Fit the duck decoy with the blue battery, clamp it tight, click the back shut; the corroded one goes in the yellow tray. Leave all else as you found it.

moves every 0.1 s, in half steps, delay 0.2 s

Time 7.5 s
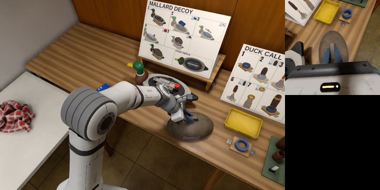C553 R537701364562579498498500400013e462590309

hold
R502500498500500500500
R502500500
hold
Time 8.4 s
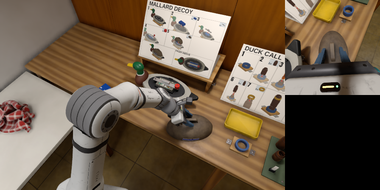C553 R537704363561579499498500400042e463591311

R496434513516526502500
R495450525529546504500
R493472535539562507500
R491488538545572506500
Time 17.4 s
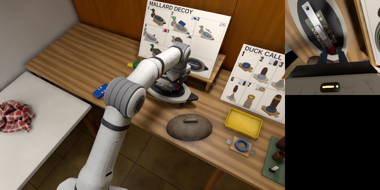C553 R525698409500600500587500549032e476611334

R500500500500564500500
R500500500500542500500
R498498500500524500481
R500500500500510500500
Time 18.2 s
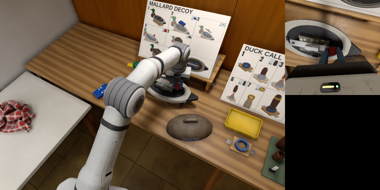C553 R524698409500600500597500475024e476611334

R502500498500474500500
R502500498500428500500
R502500498500394500500
R502500498500382500500
R502500498500382500500
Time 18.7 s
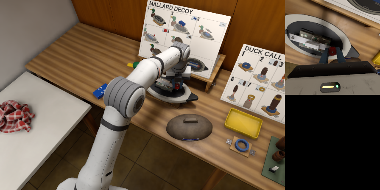C553 R524698409500600500600500498024e476611334

R504500497500382500500
R504500499500382500500
R504500499500382498500
R504500499500382498500
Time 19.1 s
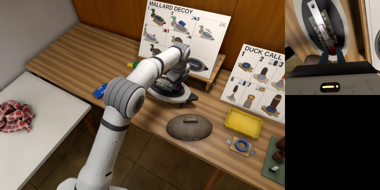C553 R524698409500600500566500575024e476611334

R504500499500380498500
R504500499500380498500
R504500499500382498500
R504500499500382498500
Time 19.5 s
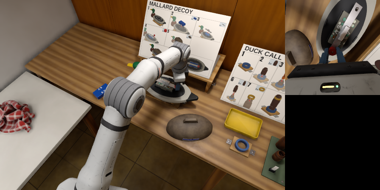C553 R524698409500600500486500599024e476611334

R504500499500382498500
R504500499502382498500
R502500500502382500500
R502500500500382500500
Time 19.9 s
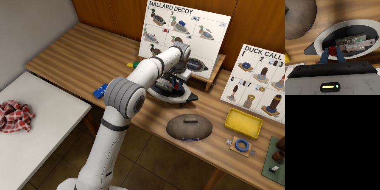C553 R524698409499600500415500553024e476611334

R502500500500380500500
R502500500500382500500
R502500500500384498500
R502500500500384498500
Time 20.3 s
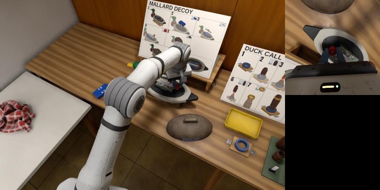C553 R524698409499600500405499469024e476611334

R502500500500382500500
R502500500502382500500
R502500500502384500500
R502500500502384498500
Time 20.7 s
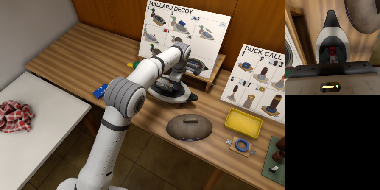C553 R524698409500600499463499407024e476611334

R502500500502384498500
R502500500500410500500
R502500500500454500500
hold
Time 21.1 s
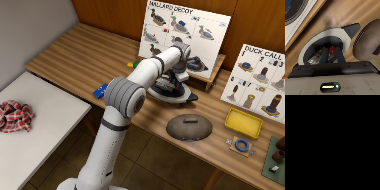C553 R524698409500600500547500412024e476611334

hold
hold
R502500500502502500510
R502500500502502500508
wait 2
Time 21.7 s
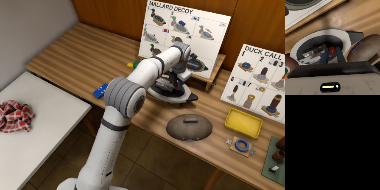C553 R524698409500600500564500423024e476611334

hold
hold
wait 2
R500498498500526500500
R500498498500574500500
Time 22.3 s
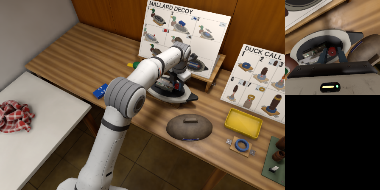C553 R525698409500600500563500423032e476611334

R500500500500606500500
R500500500498616500500
R498500500498618500500
R498500500500620500500
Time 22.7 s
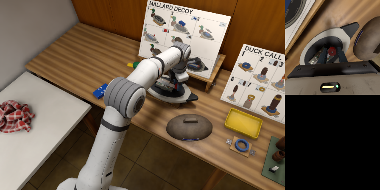C553 R525698409500600500522500402032e476611334

R500500500502620500500
R502500500500618500500
R500498500500618502500
R500500500500618502500
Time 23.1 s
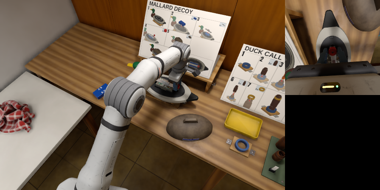C553 R525698409500600500438500421032e476611334

R500498498500618500500
R500500500500618500500
R498500500500618500500
R500500500500618502500
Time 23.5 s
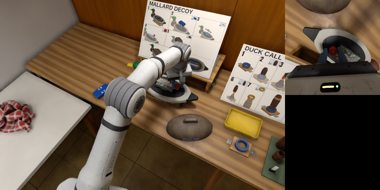C553 R525698409500600500400500498032e476611334

R500498500500618502500
R500500500500620500500
R500500500500618500500
R500500500500618500500
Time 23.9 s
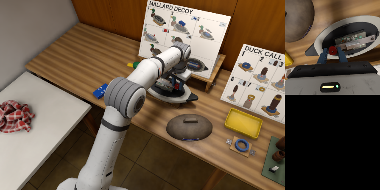C553 R525698409500600500435500576032e476611334

R500498498500618500500
R500500498500618500500
R500500500500618500500
R500500500500620502500
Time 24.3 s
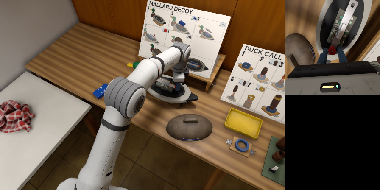C553 R525698409500600500517500599032e476611334

R500498500502620500500
R500498500500618500500
R500500500500606500500
R500502500500586500500
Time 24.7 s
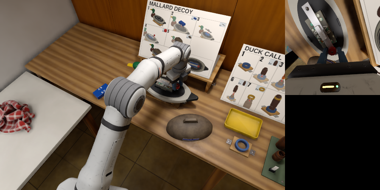C553 R525698409500600500587500549032e476611334

R500498500500562500500
R500498500500542500500
R500500500500524500481
R500500500500510500500
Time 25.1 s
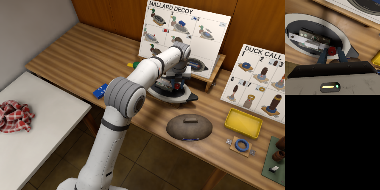C553 R525698409500600500599500486032e476611334

hold
hold
hold
hold
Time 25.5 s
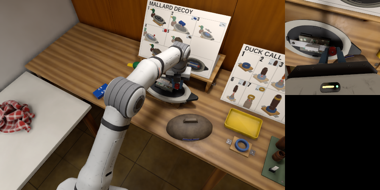C553 R524698409500600500597500474025e476611334

R502498498500474500500
R502498498502428500500
R502498500502394500500
R502498500500382500500
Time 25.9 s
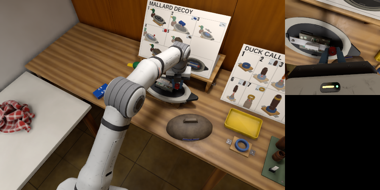C553 R524698409500600500599500488025e476611334

R502498500500382498500
R502498500500382498500
R504498499500382498500
R504498499502382498500
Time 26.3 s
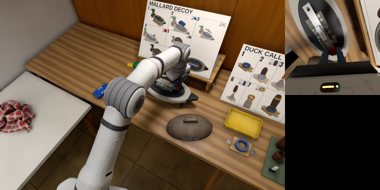C553 R524698409500600500574500567025e476611334

R504498499502382500500
R504498499502382498500
R504498499502382498500
R504498499502382498500
